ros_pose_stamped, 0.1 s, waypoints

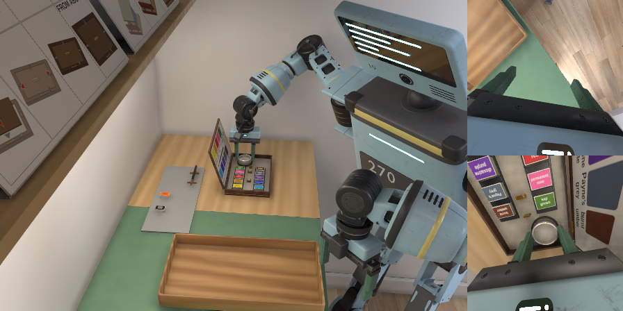R 165 -617 35, -2 -1 -100, 77 -63 -1, 48. L 470 168 244, 0 0 -100, 0 100 0, 110. Base. Camera 1054 619 949, -48 -71 -51, -83 56 1
right_pose: {position: {x: 0.1652, y: -0.6172, z: 0.0351}, orientation: {x: -0.904, y: -0.428, z: 0.009, w: 0.001}}
right_gripper: {position: 0.0479}
left_pose: {position: {x: 0.4697, y: 0.1678, z: 0.2436}, orientation: {x: -0.001, y: 1.000, z: 0.000, w: 0.000}}
left_gripper: {position: 0.1100}
base: {forward: 0.0000, left: 0.0000, turn_left: 0.000}

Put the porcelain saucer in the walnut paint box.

right_pose: {position: {x: 0.1652, y: -0.6172, z: 0.0311}, orientation: {x: -0.905, y: -0.426, z: 0.009, w: -0.005}}
right_gripper: {position: 0.0381}
base: {forward: 0.0000, left: 0.0001, turn_left: 0.000}
